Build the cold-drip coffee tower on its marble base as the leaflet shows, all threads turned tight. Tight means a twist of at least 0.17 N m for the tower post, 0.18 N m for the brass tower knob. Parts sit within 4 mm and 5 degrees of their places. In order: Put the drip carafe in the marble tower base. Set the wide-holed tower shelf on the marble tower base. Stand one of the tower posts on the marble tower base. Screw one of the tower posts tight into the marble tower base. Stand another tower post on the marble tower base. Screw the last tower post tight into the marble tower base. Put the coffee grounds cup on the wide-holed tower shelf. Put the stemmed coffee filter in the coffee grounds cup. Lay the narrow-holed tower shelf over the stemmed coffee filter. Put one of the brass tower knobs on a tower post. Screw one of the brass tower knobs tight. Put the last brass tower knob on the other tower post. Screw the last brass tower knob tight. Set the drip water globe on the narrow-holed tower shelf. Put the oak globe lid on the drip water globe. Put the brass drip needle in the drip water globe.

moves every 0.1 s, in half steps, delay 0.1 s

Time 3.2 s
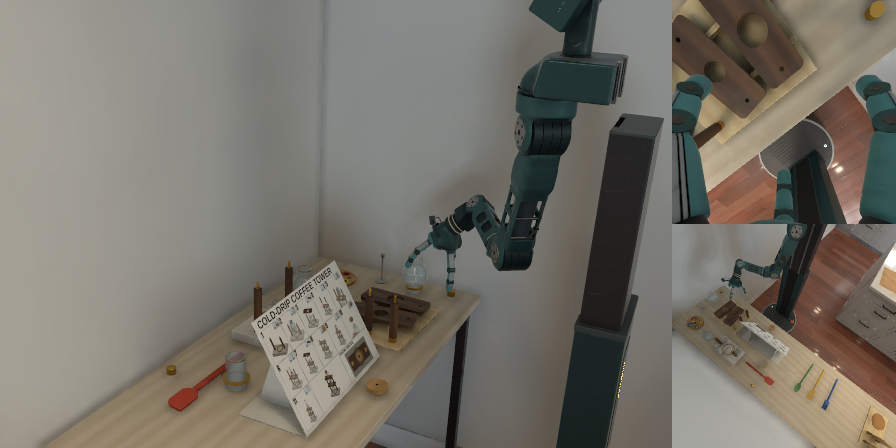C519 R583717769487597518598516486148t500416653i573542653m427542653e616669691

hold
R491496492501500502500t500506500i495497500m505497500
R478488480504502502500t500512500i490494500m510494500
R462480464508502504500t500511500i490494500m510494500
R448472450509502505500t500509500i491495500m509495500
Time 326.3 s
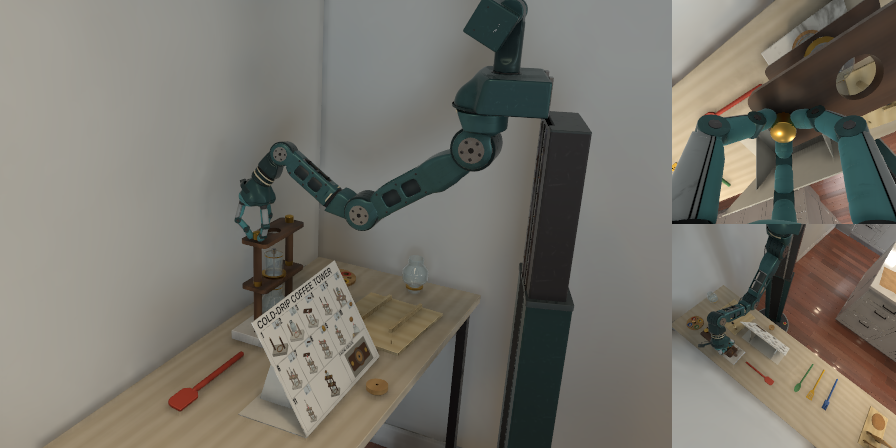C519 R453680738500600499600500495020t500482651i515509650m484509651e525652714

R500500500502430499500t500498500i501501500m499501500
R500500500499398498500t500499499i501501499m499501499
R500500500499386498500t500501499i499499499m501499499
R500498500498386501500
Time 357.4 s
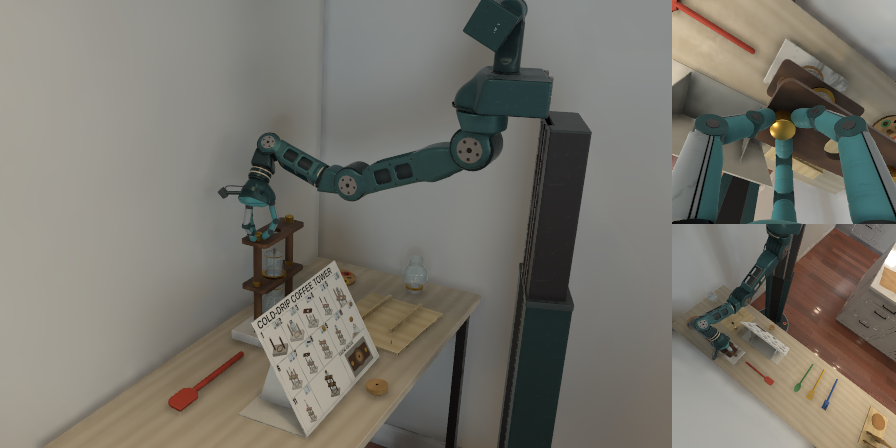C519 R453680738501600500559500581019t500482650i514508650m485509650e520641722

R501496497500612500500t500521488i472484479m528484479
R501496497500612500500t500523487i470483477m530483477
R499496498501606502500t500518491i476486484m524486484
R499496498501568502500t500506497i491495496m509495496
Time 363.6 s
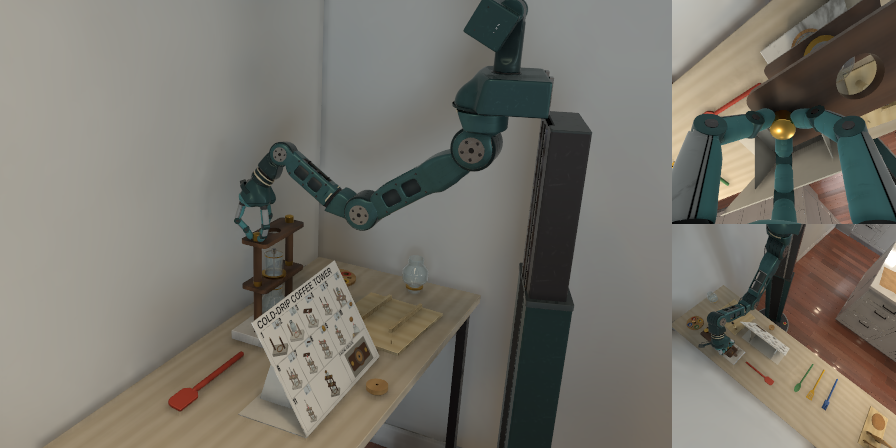C519 R453680738500600499600500495020t500480650i515509651m485509651e525652714

R498498501499414498500t500499499i500500499m499500499
R499500503500392500500t500499499i499500499
R501500502500388500500t500497503i504502502m496502502
R500500500498386501500t500499502i498499500m502499500
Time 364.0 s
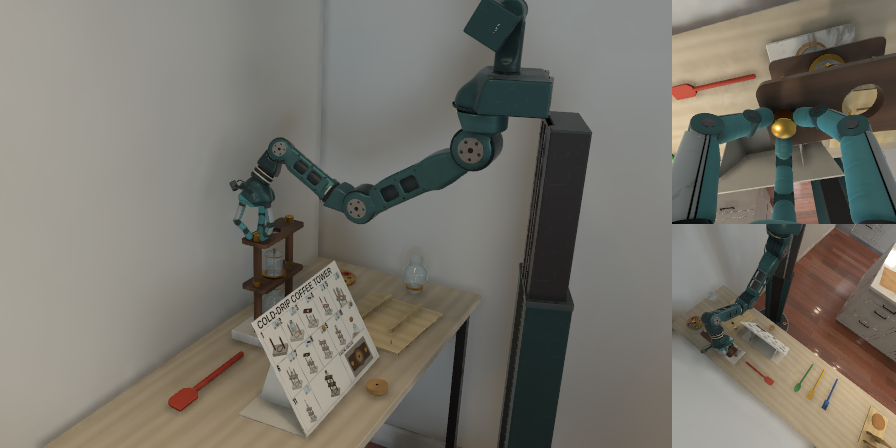C519 R453680738500600501585499552025t500478650i517510651m482510651e522645720

R500500500498394501500t500508497i488493494m513493494
R499500498498432501500t500520490i474485484m526485484
R499498498500482500500t500526485i467481474m533481475
R499498498500542500500t500519490i474485482m526485482
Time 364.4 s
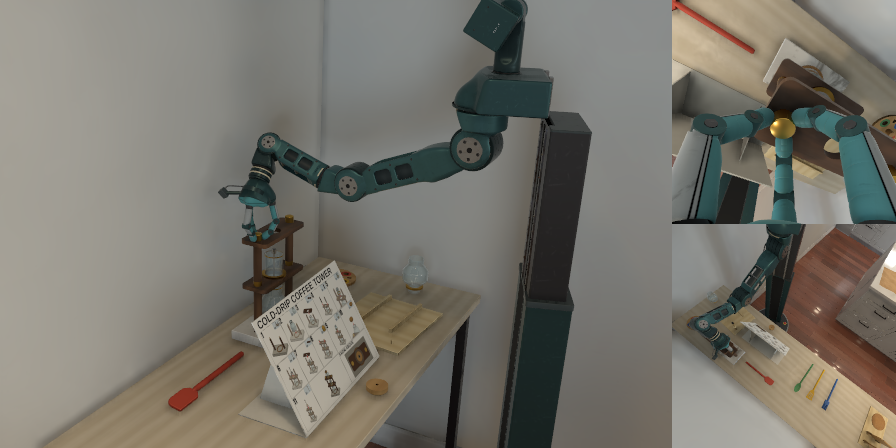C519 R453680738500600500541500591019t500481650i515509650m485509650e518635724

R499496498500586500500t500516493i478487486m523487486
R499496498500608500500
R499496498500614500500t500519490i474485482m526485482
R499498498501614502500t500521488i471484479m529483478
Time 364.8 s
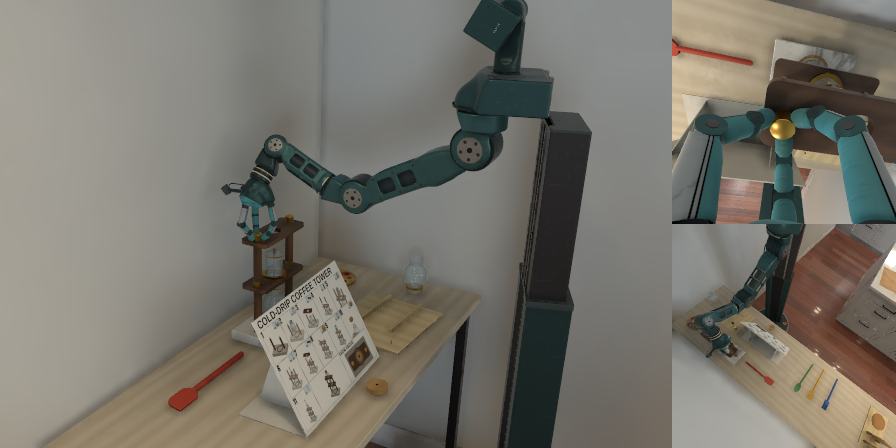C519 R453680738501600500585499553019t500481651i515508651m485509651e523647719

R499498498501606502500t500517491i477487485m524486484
R497496499501568502500t500506498i492495496m509495496
R497496499502518499500t500499500i501500500m499500500
R498498501502460499500t500498500m499501500
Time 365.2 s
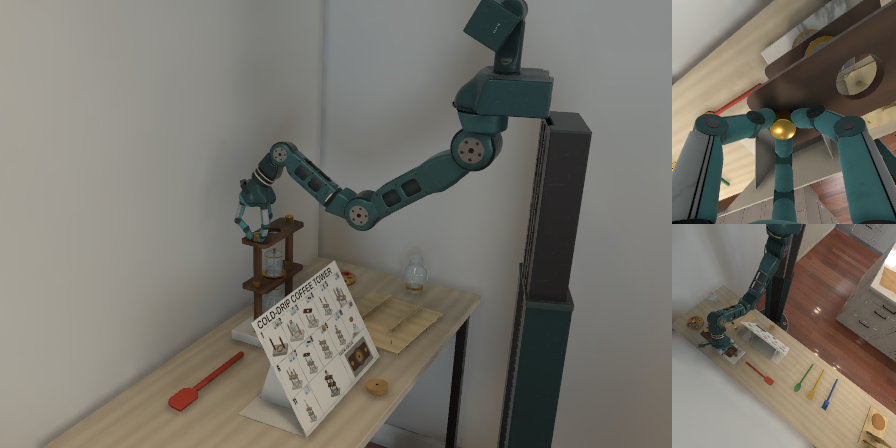C519 R453680738500600499600500496021t500481651i516509651m484509651e525652714

R498498501502414499500t500498500i501501500m499501500
R501500502500392500500t500498500m499501500
R501500502498388501500t500501500i499499499m501499499
R500500500498388501500t500503500i498499499
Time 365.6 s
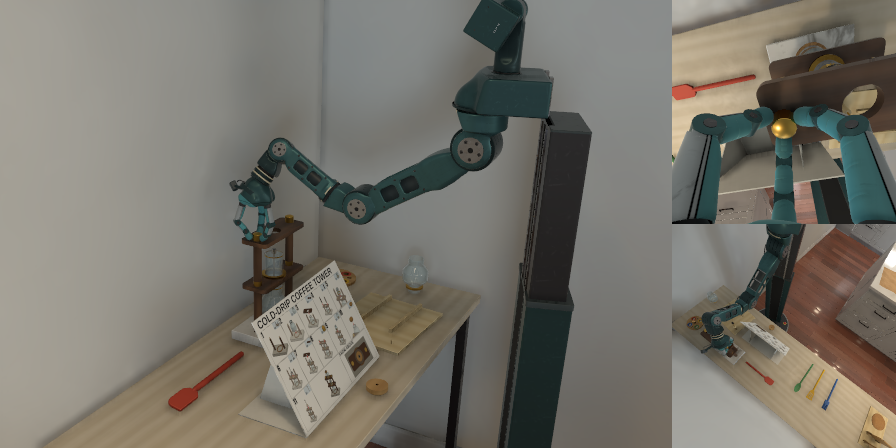C519 R453680738500600500585499552026t500478651i518510651m482510652e522645720

R498498501500394500500t500499502i502501501m501500501
R499498498500432500500t500502500i496498499m504498499
R499498498500482500500t500513494i482490490m518489490
R500502500500542500500t500524486i470483478m530482477
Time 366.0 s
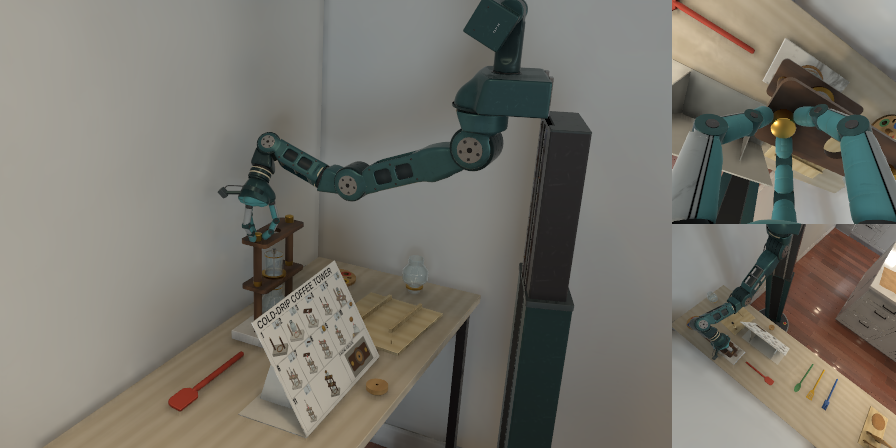C519 R453680738500600500541500591023t500480652i517510651m483510652e518635724

R500500500500586500500t500523486i470482477m531482476
R500498500501608502500t500517491i477487485m524486484
R500496500501612502500
R500496500501614502500t500520488i473485481m528484480
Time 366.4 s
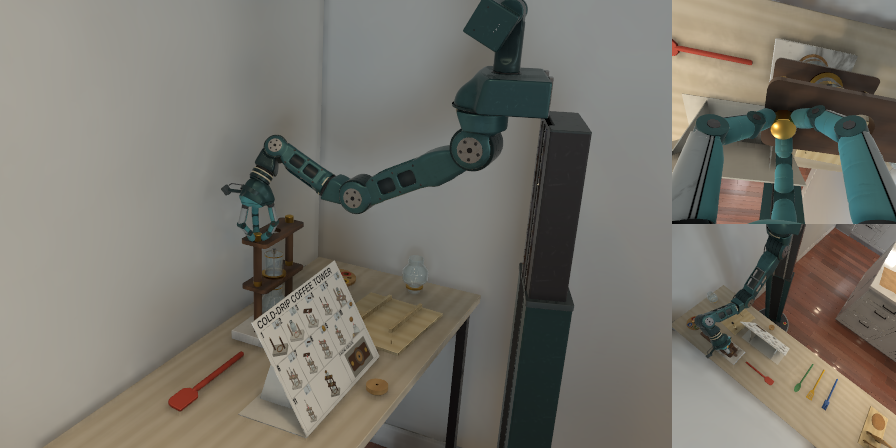C519 R453680738501600500585499552019t500482650i515509650m485509650e523648719

R498496501501606502500t500523486i470483477m530482477
R498496501501568502500
R498496501501526502500
hold
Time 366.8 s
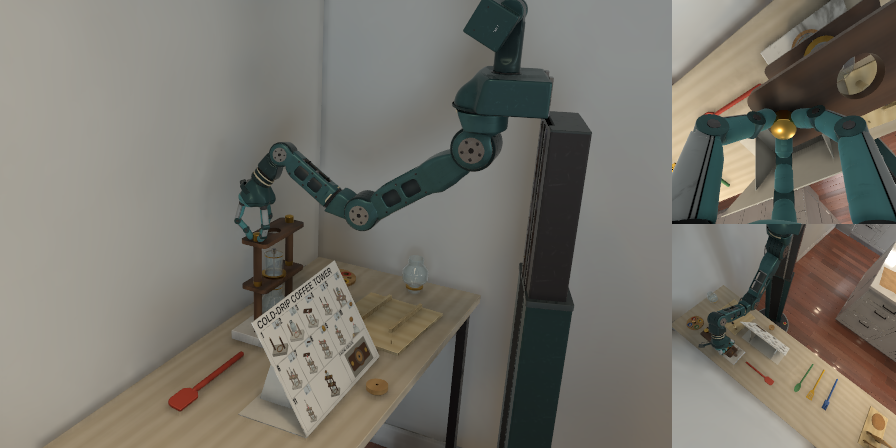C519 R453680738500600500600500495019t500482650i515509650m485509650e525652714

hold
R500500500500500500500
hold
hold
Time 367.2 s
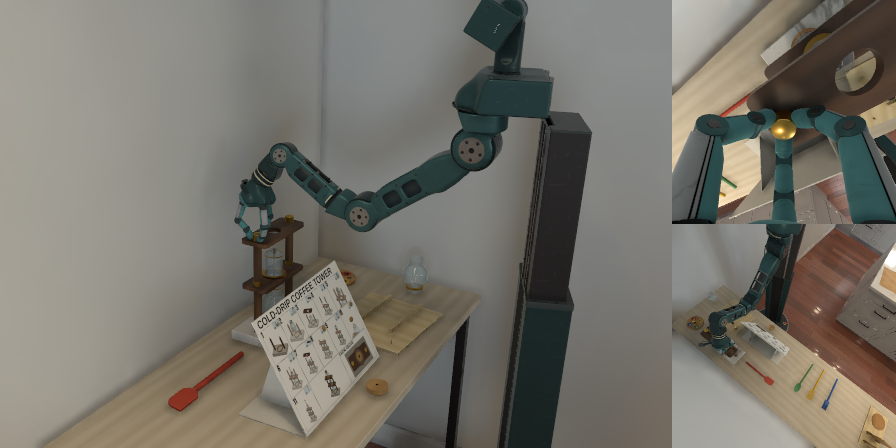C519 R453680738500600500600500493019t500482650i515509650m485509650e525653714

hold
R500500500500500500500
hold
Ri469483476m531482476
hold
Rt500522487i471483478m529483478
R498498501t500511495i485491492m515491492
R498496501502496499500t500499500i500500501m500500501
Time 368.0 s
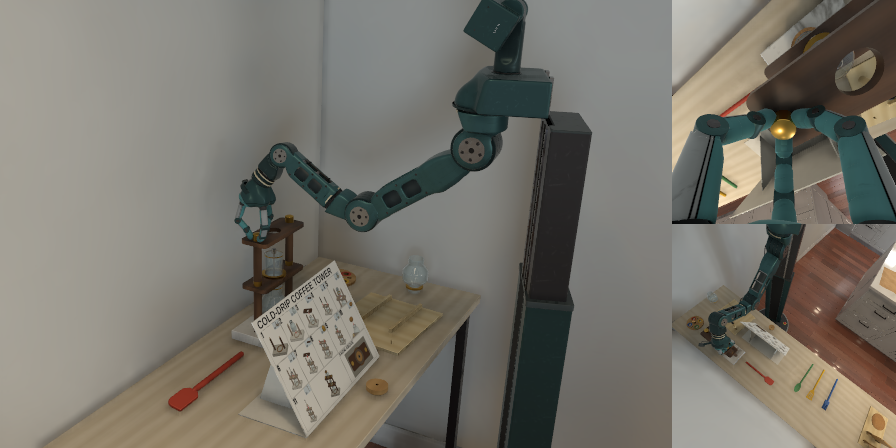C519 R453680738500600499600500494019t500482650i515509650m485509650e525652714

R498496501502468499500i501500500m499500500
R498498501500428500500t500499499i501501499m499500499
R501500502500398500500t500499500i501500499m499501499
R501498502500388500500t500501499i498499499m502499499
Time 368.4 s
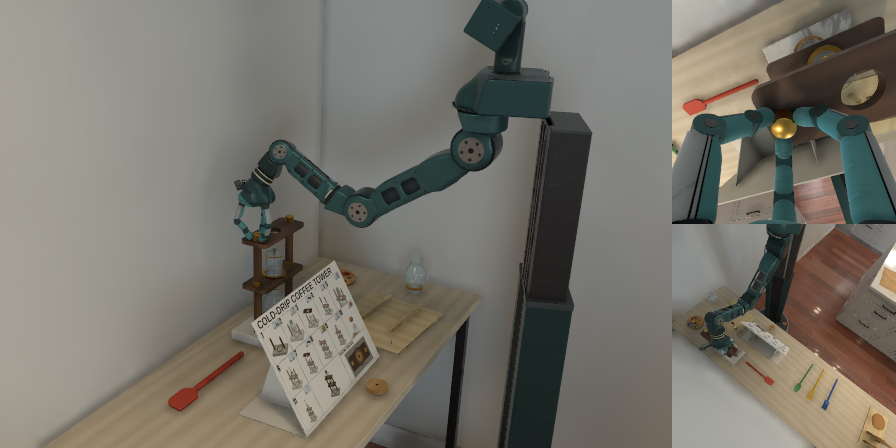C519 R453680738501600500593499536025t500479650i518510651m482510651e523648718

R500498500498388501500t500502500
R500500500498390501500t500501500
R500500500498416501500t500509497i487492494m513492494
R499498498500460500500t500519490i475486484m524486484
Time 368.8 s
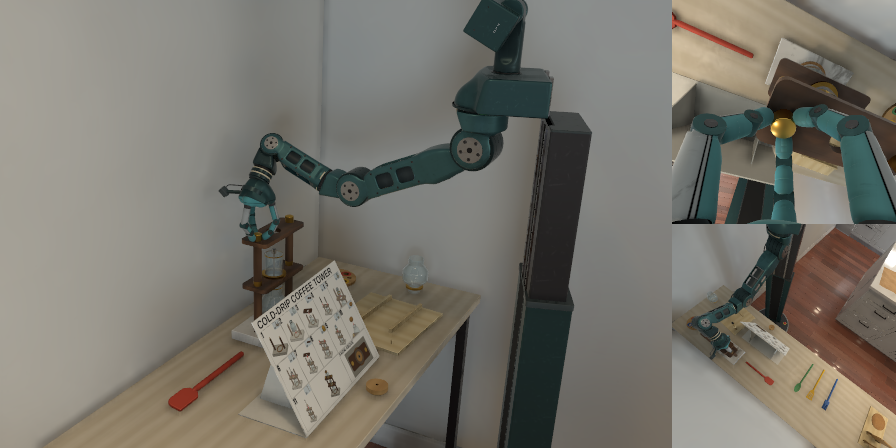C519 R453680738500600500545500589022t500480651i516509651m484509650e518635724

R497498499500518500500t500521488i473484481m526485482
R499498498500570500500t500516491i479488486m520488487
R499496498501602502500t500519490i477486484m523486484
R499496498501614502500t500522488i474485481m526485481
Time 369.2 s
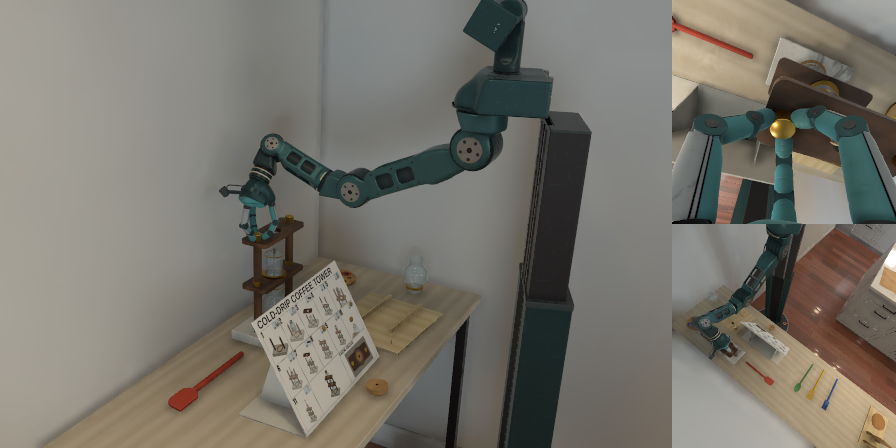C519 R453680738501600500574499567019t500481650i515509650m485509650e521643721

R497496499501614502500t500524486i471483478m529483478
R497496499500612500500i472483479m528484480
R497496499501584502500t500512495i486491492m514492492
R498496501501542502500t500499500i500500501m500500501
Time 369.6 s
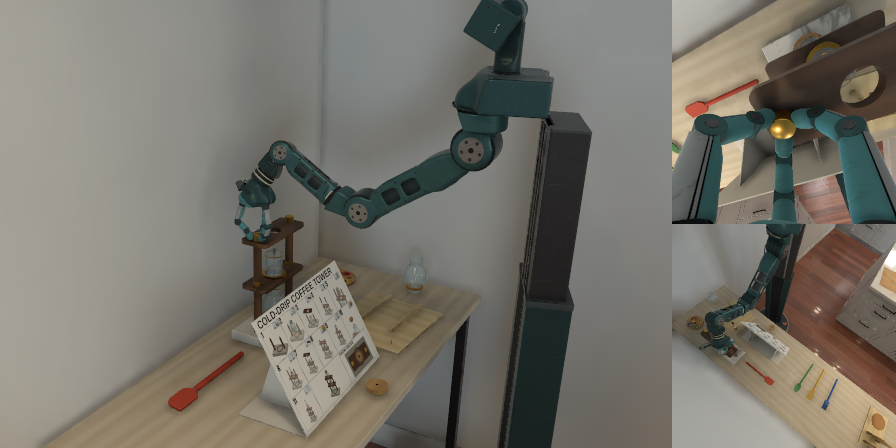C519 R453680738501600499600499500019t500481650i515509650m485508650e525652715

R498496501503482501500t500499500i501500500m499501500
R498498501502428499500t500499500i501500500m499501500
R498500501500394500500t500499500i501500499m499501499
R499502503500384500500t500497500i501501499m498501499
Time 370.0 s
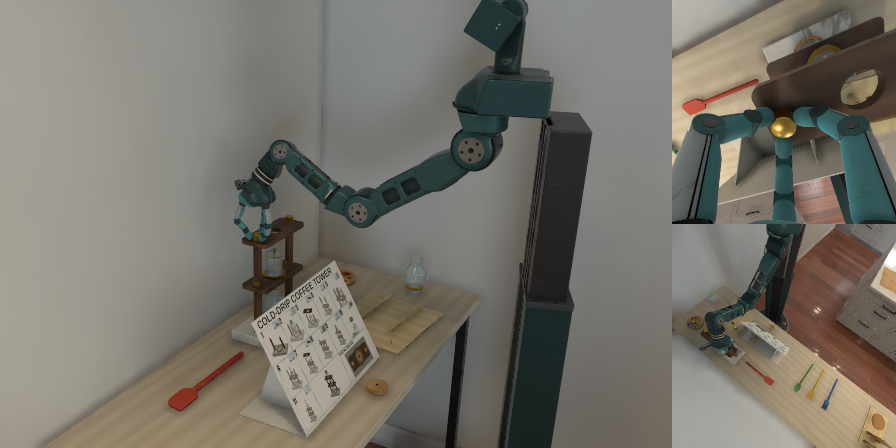C519 R453680738501600500593499537025t500479651i518510651m483510651e523648718

R499500503498382501500
R500500500498384501500t500500499
R499498498498412501500t500501500i502501500m498501500
R499498498500456500500t500499501i503502501m497502501
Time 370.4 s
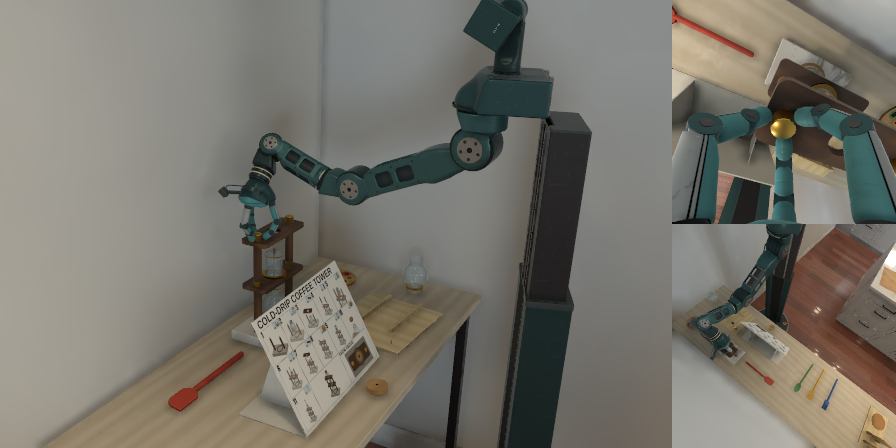C519 R453680738500600500541500591028t500477650i519511650m481511650e517634724

R500500500t500497502i504502502m496502502
Rt500497502i504502502m496502502
Rt500503501i498499501m501499501
Rm503499501
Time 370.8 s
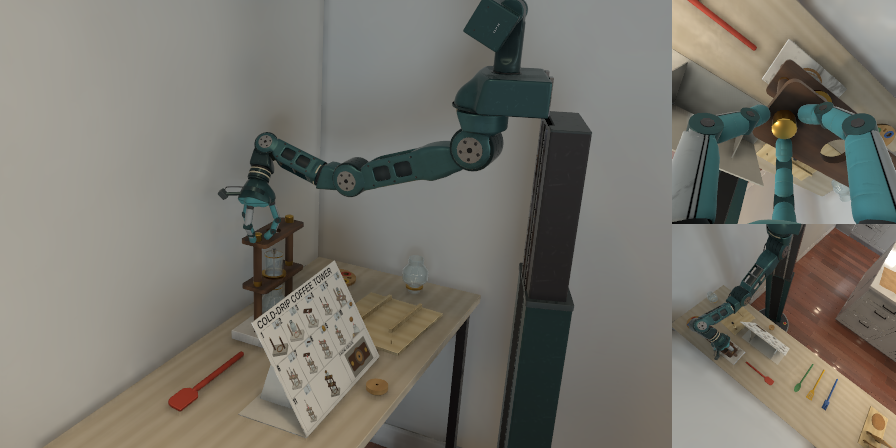C519 R453680738500600500536500593035t500475653i522513652m478513652e517632724

Rt500505500
Rt500505500i496498500m504498500
Rt500505500m504498500
Rt500500499i496498500m504497500
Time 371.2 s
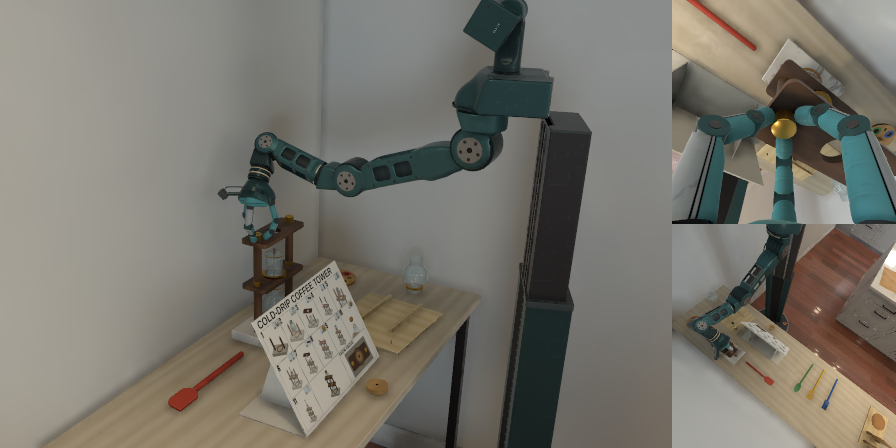C519 R453680738500600500536500593024t500481653i518510652m482510652e517632724

Rt500499499i496498500m504498500
Rt500508497i492495496m508495496
Rt500521491i479488487m521488487
Rt500530483i468481474m533481474
Rt500530482i466480472m534480472
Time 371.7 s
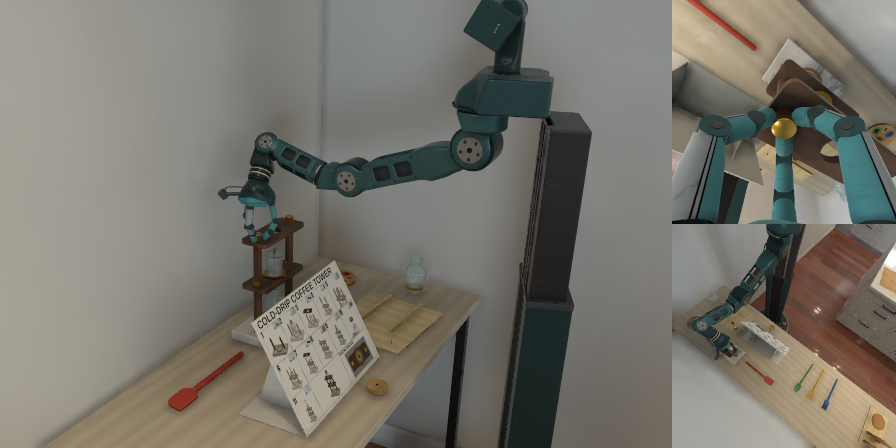C519 R453680737500600500536500593019t500483652i516509652m484509652e517633724

hold
Rm533481473
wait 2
R499496503500518500500
R499496503500546500500
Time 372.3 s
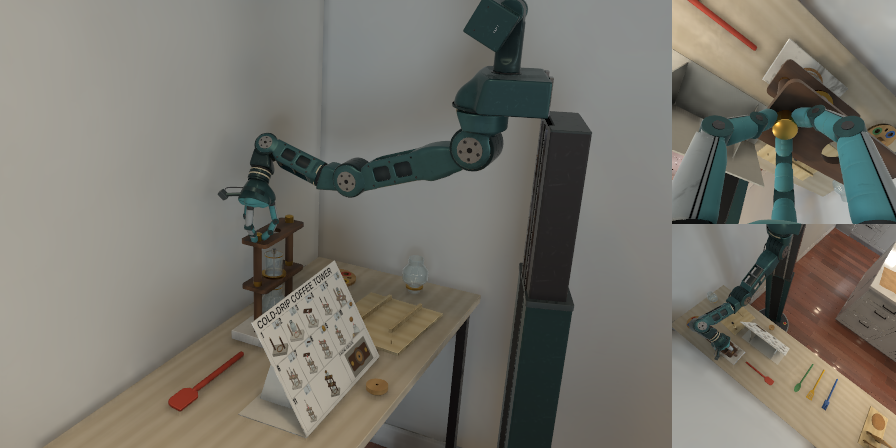C519 R453680737500600500537500593018t500484652i516509652m485509651e517634724

R499496503500566500500
R501496502503572501500
R501496502503572501500
R501496502500570500500
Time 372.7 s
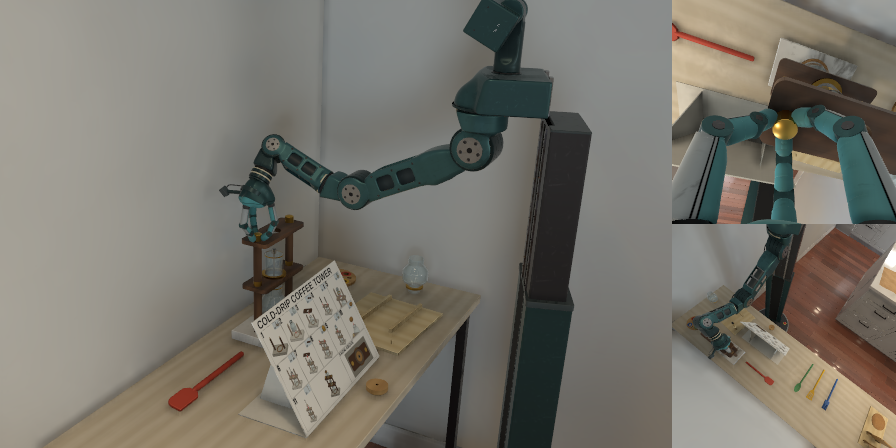C519 R453680737500600500573500568018t500484652i516509652m485508651e522645721

R502496504500560500500i466481472m533482474
R502496504500542500500t500528482i466481473m533482474
R503496501500530500500i466481473m534482473
R503496501502526499500i466482473m534482473
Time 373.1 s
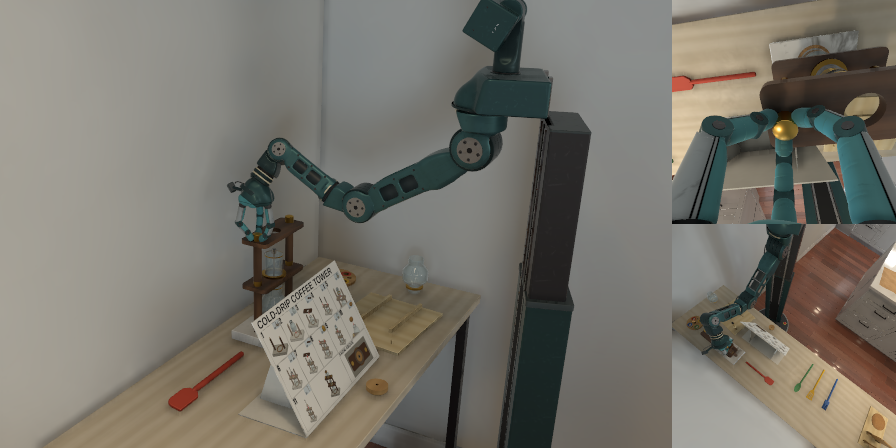C519 R452680738500600499593500537018t500484651i514508651m484509652e524649718

R504496498502524499500i468483474m535482473
R502498499500498500500i468483474m535482473
Ri468483474m535482473
Ri468483474m535482473
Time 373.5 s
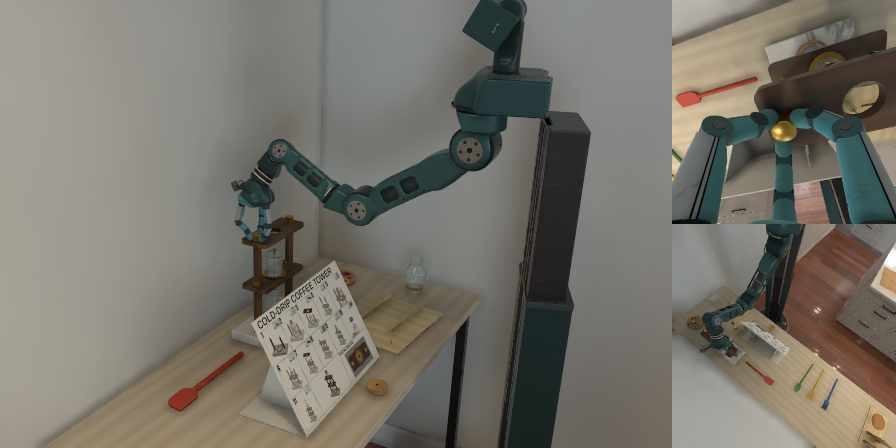C519 R452680738500600499595500532017t500484651i514508651m483510652e524649718

Ri468484474m535482473
Ri468484474m535482473
Rt500524485i472486479m531484478
Rt500511495i487494493m514493493
Rt500499500i500500501m500500501
Rt500499500i501500500m499500500
Rt500499500i501501500m499501500
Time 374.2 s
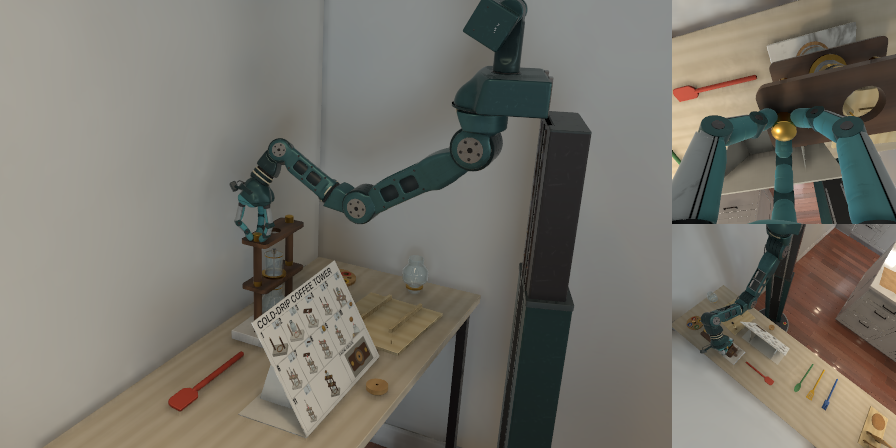C519 R452680738500600499595500532022t500482652i516509652m482510653e524649718

Rt500499499i501501499m499501499
Rt500497499i503502499m497502499
Rt500493500i506504500m495503500
Rm496502501
hold
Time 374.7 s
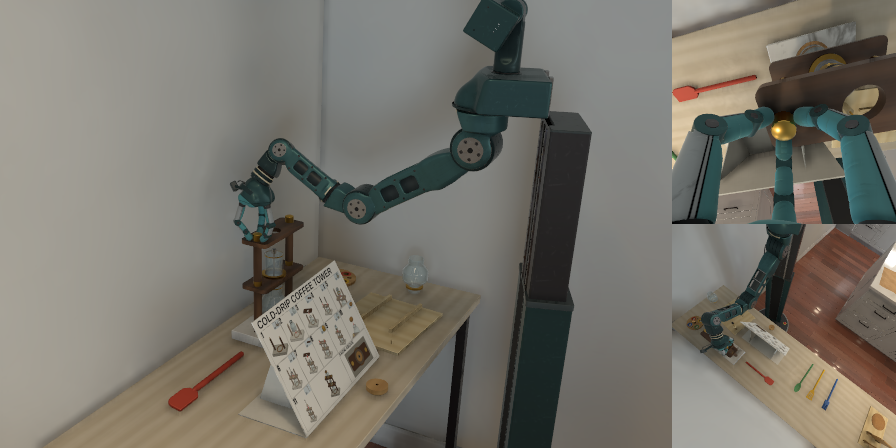C519 R452680738500600499595500532032t500476652i520512652m478513652e524649718

R500498500t500497500i503502500m498501500
R500484500t500493501i507504501m494503500
R502462499t500487501i511506501m489506500
R516448507502502506500t500484500i514508500m486508500
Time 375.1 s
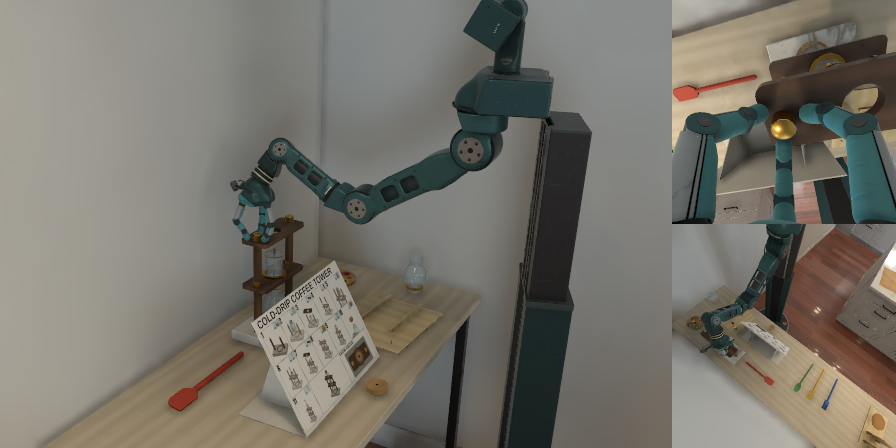C519 R452678738500600499595500532044t500470652i526515652m474515652e523648718

R534448514504504509500t500483500i516509500m484509500
R561458527506506515500t500483500i516509500m484509500
R584468537508510520500t500482500i516509500m484509500
R599486542512512523500t500485500i514508500m486508500
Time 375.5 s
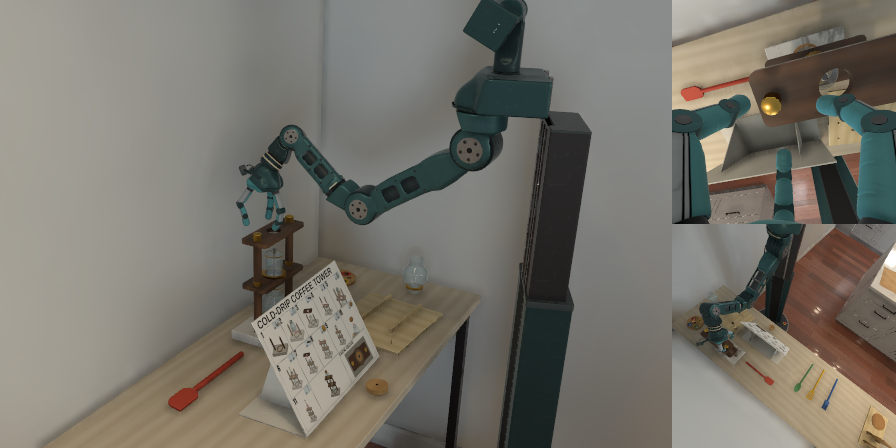C519 R461668742491600503595507529086t500448653i544525653m456526653e530654720

R602498543513514523500
R602512543512514519500
R598524540511514517500
R596536539510516513500
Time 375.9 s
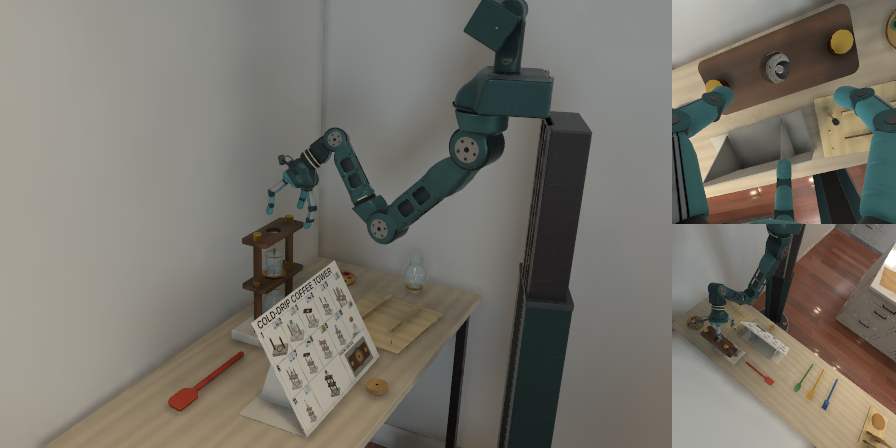C519 R481668751476596513596521521111t500436653i555532653m445532653e547668720

R592544540508518510500
R586552541507518508500
R580560543509518505500
R572566549506520504500
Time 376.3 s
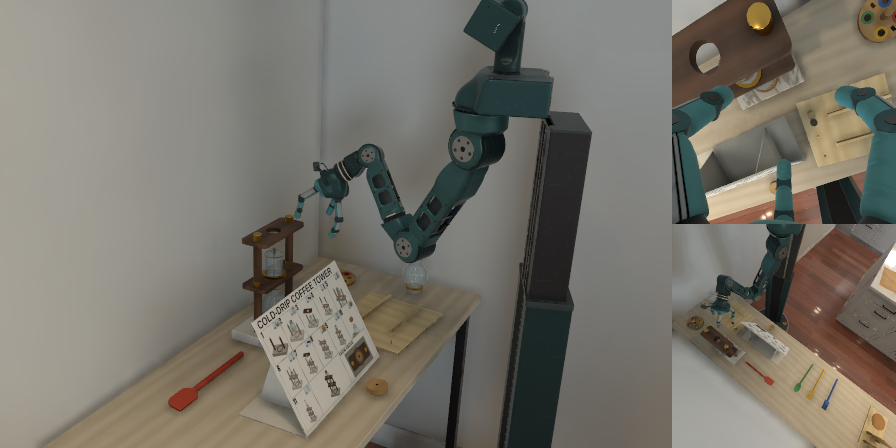C519 R499677759471593522596527511112t500436653i555532653m444532653e565678714

R562568557505520502500
R547566567503522501500
R533564577503522503500
R521566584503522503500
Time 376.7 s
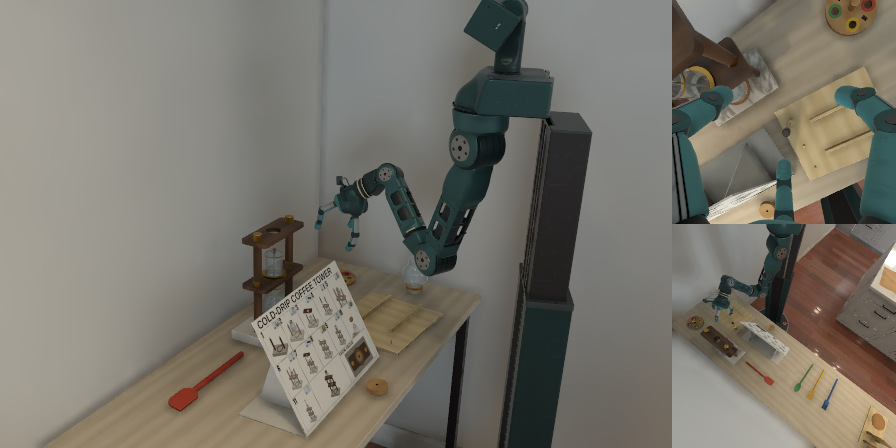C519 R511691772473592529596529497112t500436653i555532653m444532653e573681710

R515566585503522503500
R510564582502522504500
R508562579502522504500
R504554569502520504500
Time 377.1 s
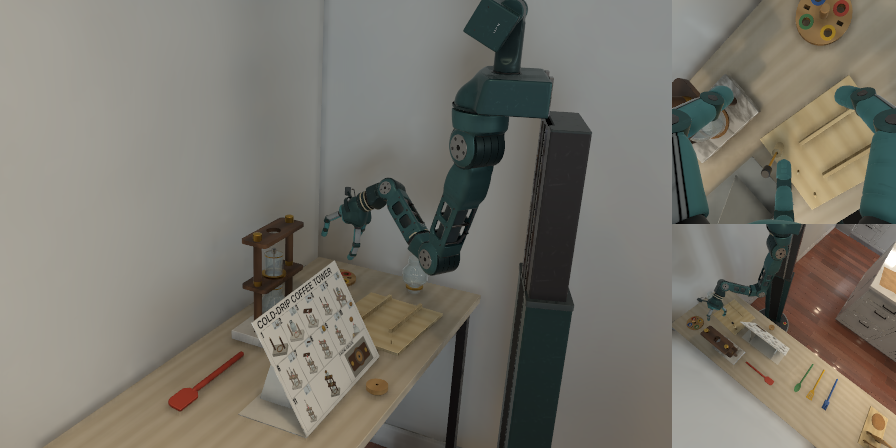C519 R515705789475591534593532483112t500436653i555532653m444532653e574681713

R504546559502516504500
R501534545502512504500
R502524532501508502500
R500512517501504502500
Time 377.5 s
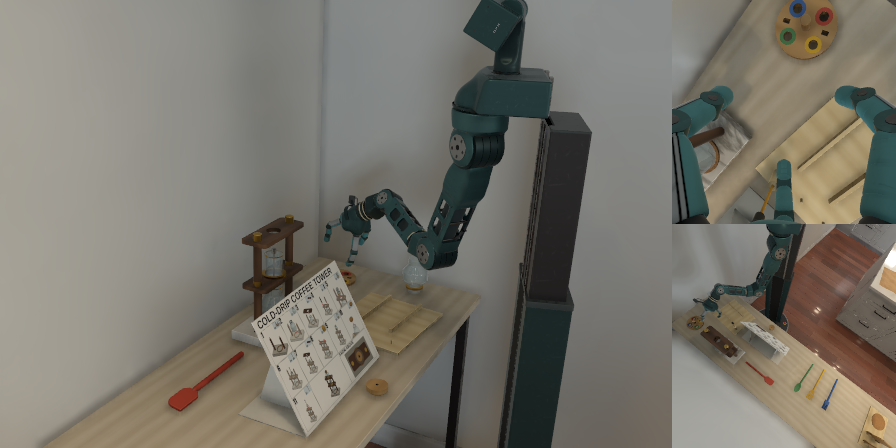C519 R515714801477590537590534473112t500436653i555532653m444532653e573679717

hold
hold
hold
hold
B496500492
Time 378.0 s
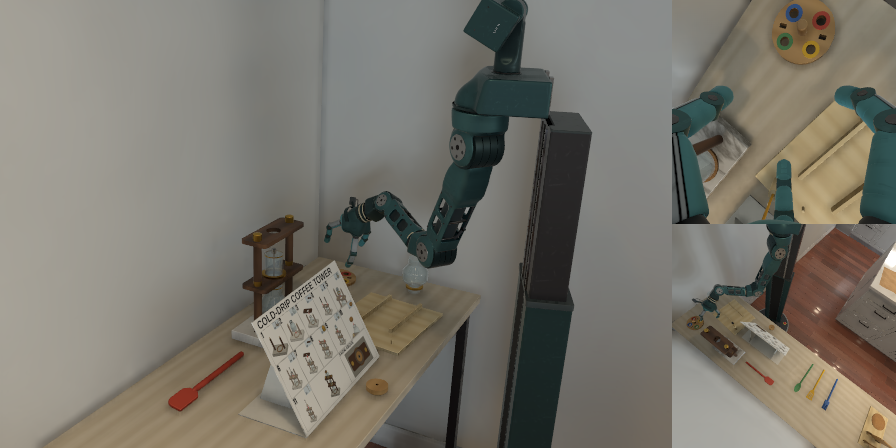C519 R516715802477590537590534472112t500436653i555532653m444532653e573679717

B488500475
R503500501 B478501456
R510496502 B472501443
B471502441
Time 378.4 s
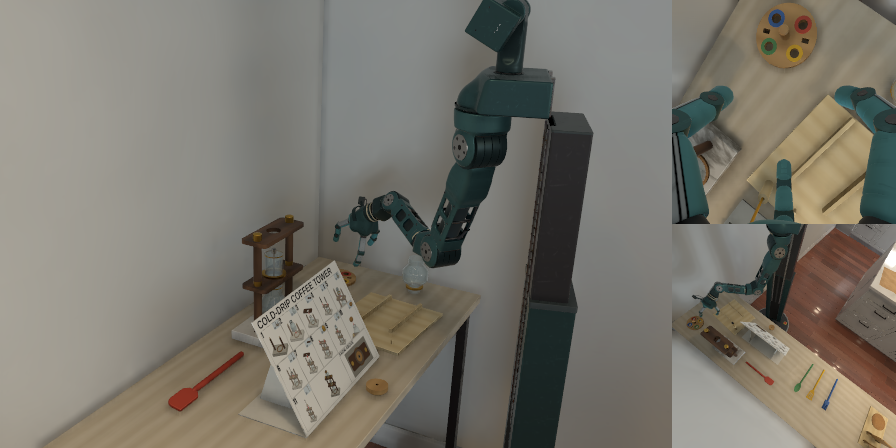C519 R531715808481590539587534465112t500436653i555532653m444532653e584679719

B475501449
B483501465
B492500486
R487504499
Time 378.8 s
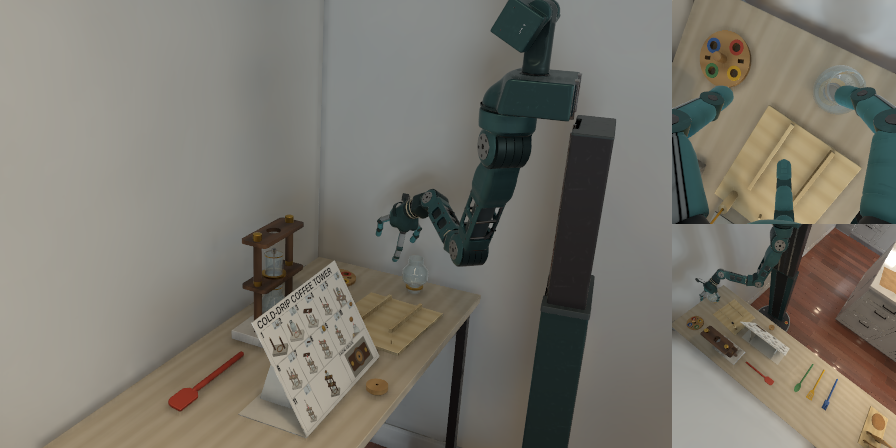C519 R559714815485590541582535454112t500436653i555532653m444532653e596679720

hold
hold
hold
hold
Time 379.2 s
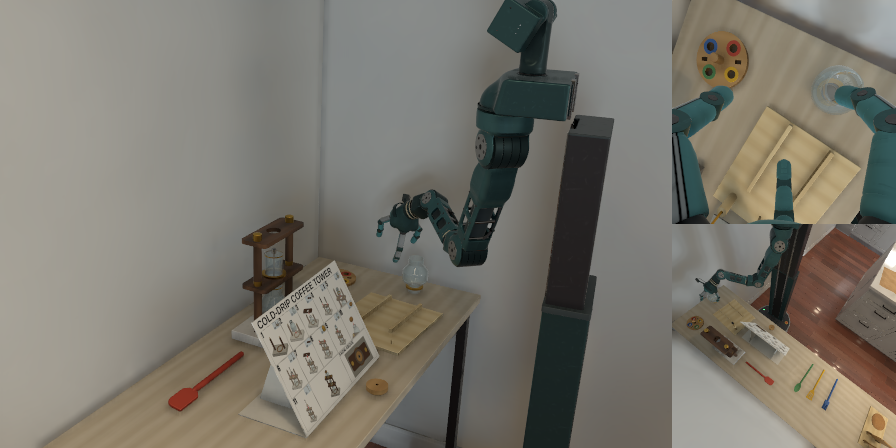C519 R556715815485590541582534454112t500436653i555532653m444532653e595679720

hold
hold
R501500502
R519494511500504500500
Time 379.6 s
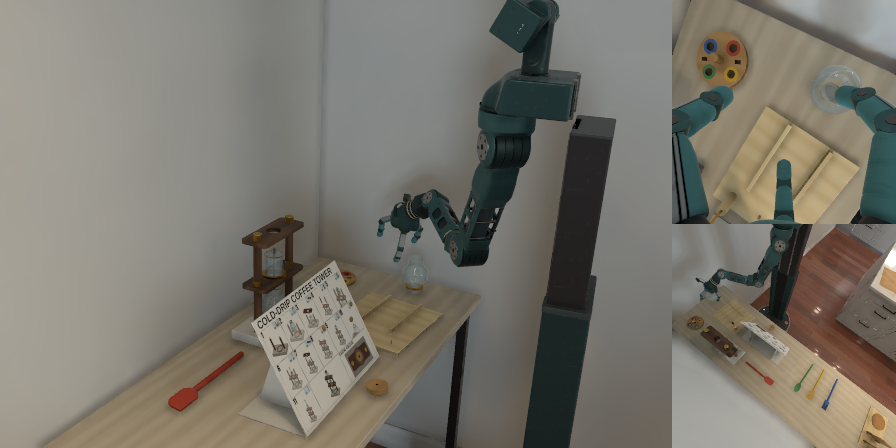C519 R557715815485590541582534454112t500436653i555532653m444532653e595679720

R539486522500508500500
R556486532499510498500
R562496538501510497500
R556514537501510497500
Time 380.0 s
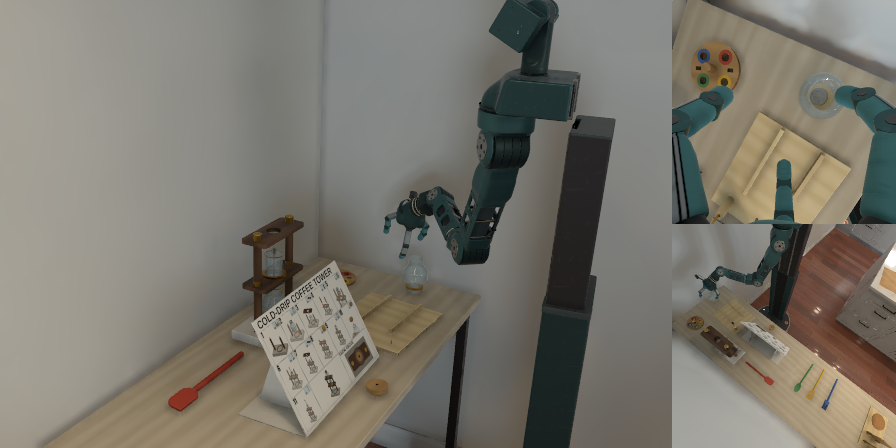C519 R565712820488590541580534450112t500436653i555532653m444532653e597678723

R547526531499508498500
R531532520499506498500
R517530510
R504518502
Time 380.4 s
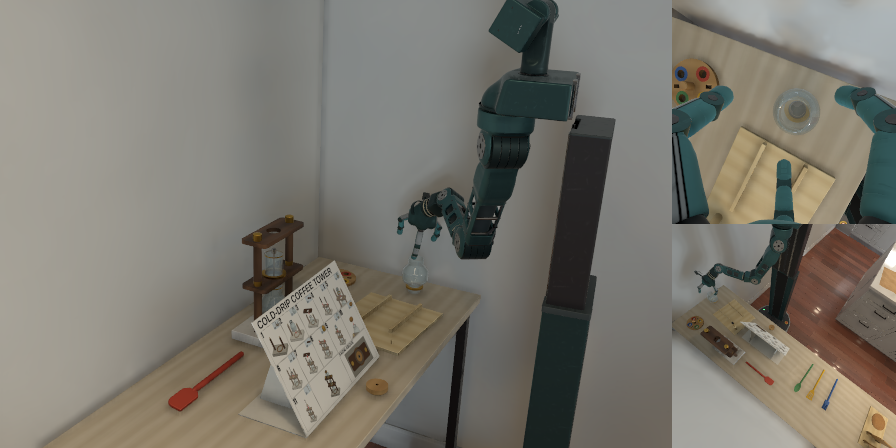C519 R574718825491591541577533445112t500436653i555532653m444532653e599676726

hold
R499500498
R500500500
R500504500
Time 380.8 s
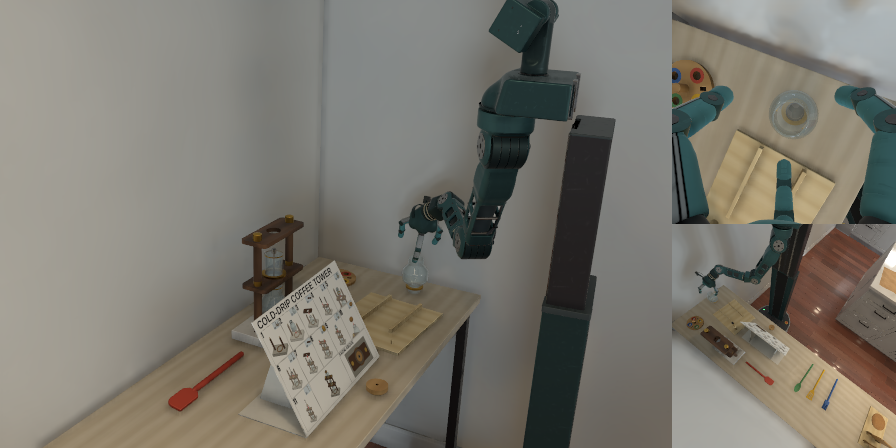C519 R574719825491590542577533445112t500436653i555532653m444532653e599676726

R502520499
R502538499500502500500
R504556499
R502566499
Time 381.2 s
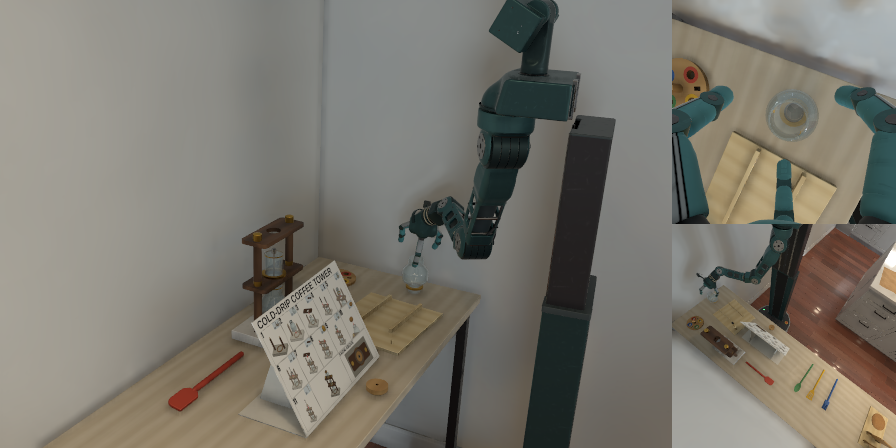C519 R575726825492591542577533445112t500436653i555532653m444532653e599677726

R502570499
R500566500t500504500i498499500m502499500
R500556500t500505500i496498500m503498500
R500544500
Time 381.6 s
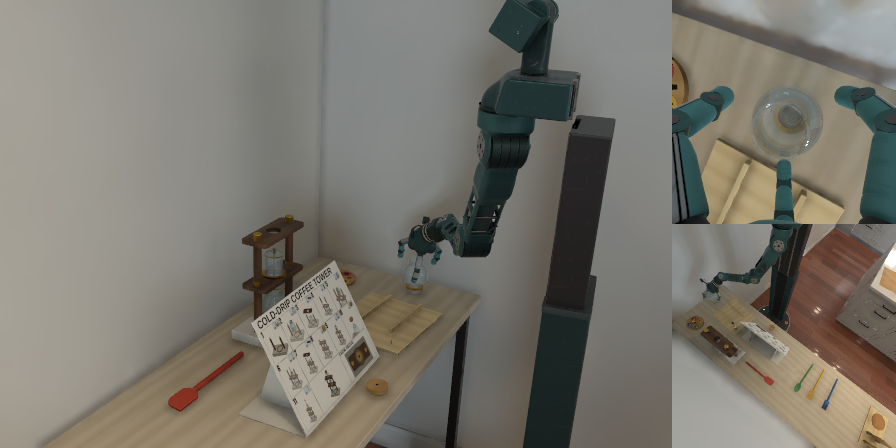C519 R575740825492591542577532445108t500439653i554531653m446531653e599675728

R500532500t500499500i499499500m501499500
R500524500t500504500i494496500m507496500
R500514500t500498500i500500499m500500499
Rt500504500i493496500m507496500
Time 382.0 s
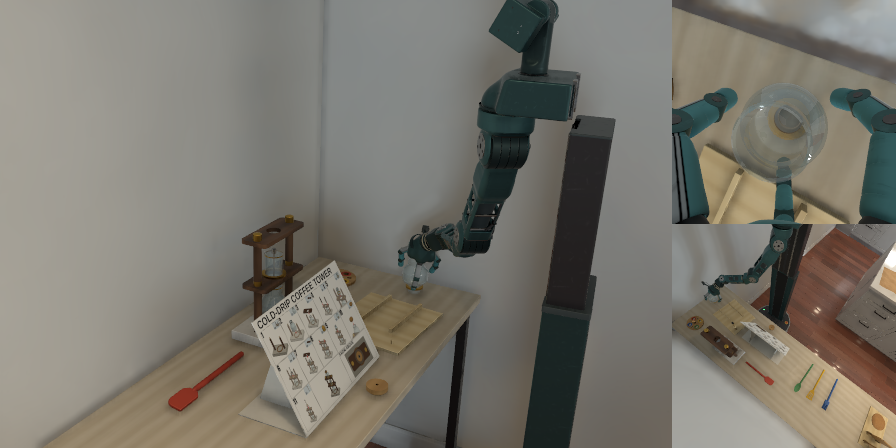C519 R575745825492591542577533445099t500441653i549529653m450529653e599674731

R500500500t500499500i502501500m499501500
Rt500501500i498499500m502499500
Rt500503500i496498500m504498500
Rt500504500i496498500
Rt500504500i496498500m504498500
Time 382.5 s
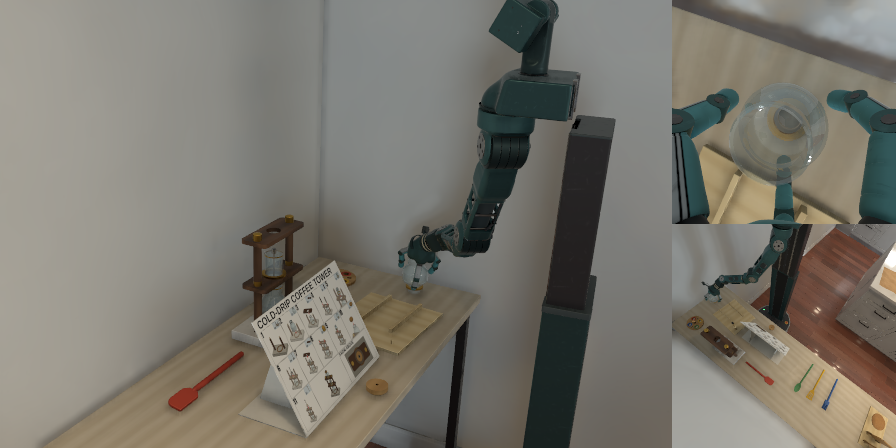C519 R575745825492590542577533445093t500443653i547527652m453527653e599674731

Rt500504500i496498500m504498500
Rt500504500i496498500m504498500
Rt500504500i496498500m500500499
Rt500500499i496497500m499500500
Rt500503499m505497499
Rt500508499i490494498m513492499
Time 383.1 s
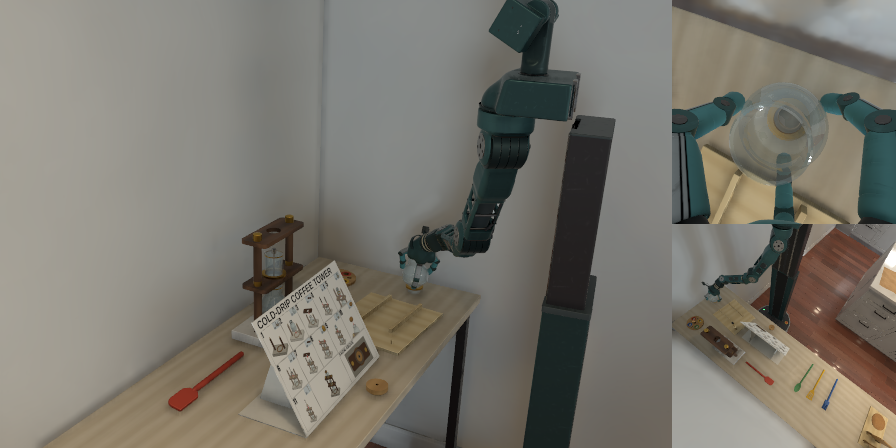C519 R575745825492591542577533445085t500448652i542524653m456526652e599674731

Rt500514499i484491497m519489497
Rt500514498i483490496m519489496
Rt500514498
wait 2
R500480500
R496458498
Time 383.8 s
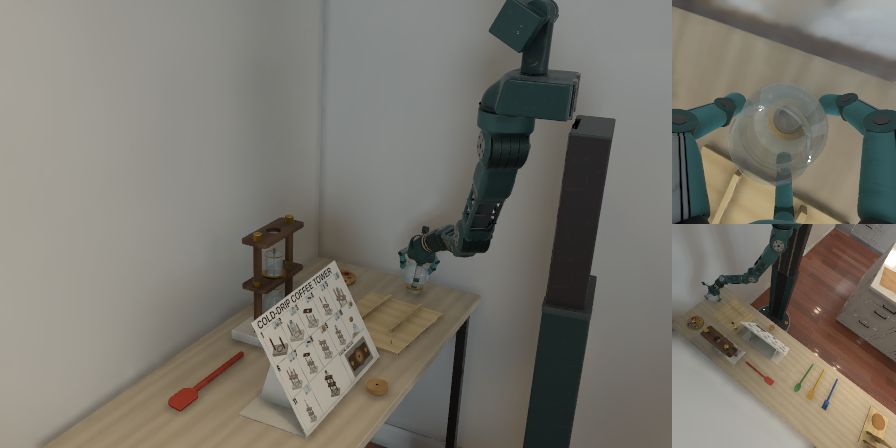C519 R575745825492591542577533445082t500449652i541524652m457525652e599674730

R487436492500496500500
R473426482500494500500
R458418473500490500500
R444418463500488500500
